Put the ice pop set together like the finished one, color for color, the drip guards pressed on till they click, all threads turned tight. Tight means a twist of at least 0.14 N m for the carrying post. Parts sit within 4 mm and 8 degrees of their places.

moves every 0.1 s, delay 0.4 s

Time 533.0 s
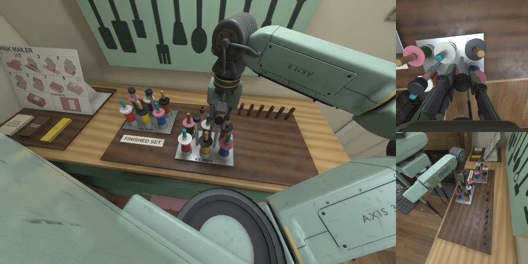C552 R519582326500600500594500466025e588537269 E526552

R501499501500555499500e499497500
R501499501500556499500e499497499
R501499500500556500500e498496498
R501499500500555500500e499497498
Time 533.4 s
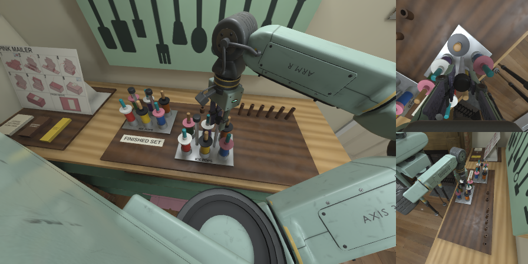C552 R519582326500600500543500410025e588537269 E526552

R501499501500555500500e498496499
R501499501500556500500e500500501
R501499501500556500500e500501501
R501499501500555500500e499499500
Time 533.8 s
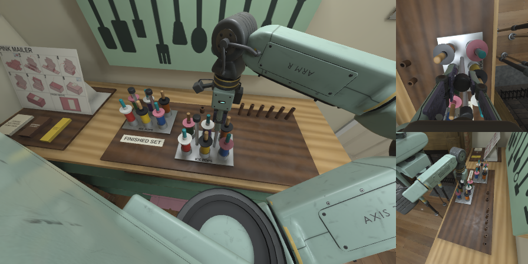C552 R519582325500600500466500406025e588536269 E526552

R501499500500555500500e499498499
R501499500500555500500e500501501
R501499501500556500500e500502502
R501499501500554500500e499499500
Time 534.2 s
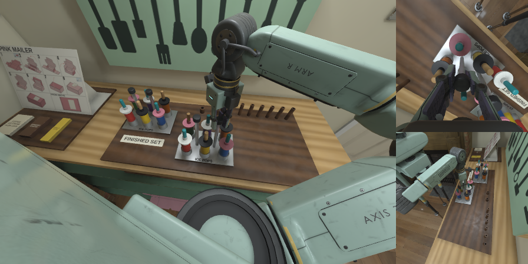C552 R519582326500600500409500459025e588536269 E526552

R501499500500555500500e499498499
R501499500500556500500e499500501
R501499500500556500500e500502502
R501499500500555500500e499499500
